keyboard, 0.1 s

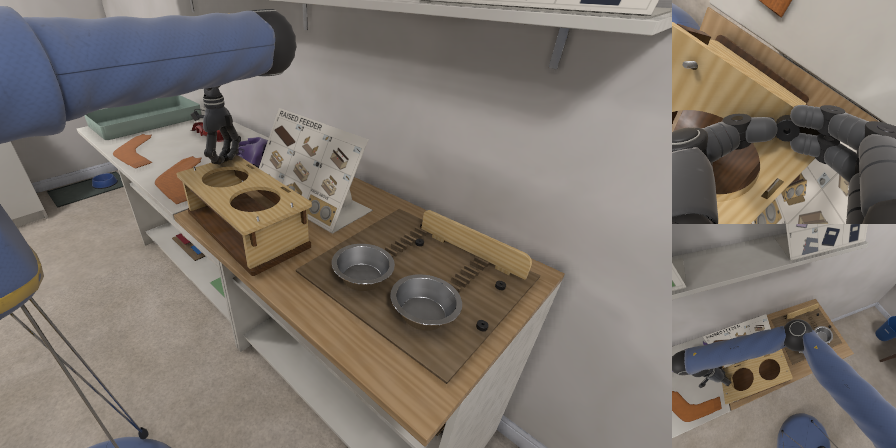R -366 529 1164, 0 100 0, 31 0 95, 12, tips 0 -18 158, 15 16 160, -15 18 160. Base. Camera 685, 0 56 83, 100 0 0

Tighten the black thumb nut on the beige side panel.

> a1 w1 e5 x12 thumb 0 -1 1 index 0 1 0 middle 0 3 1
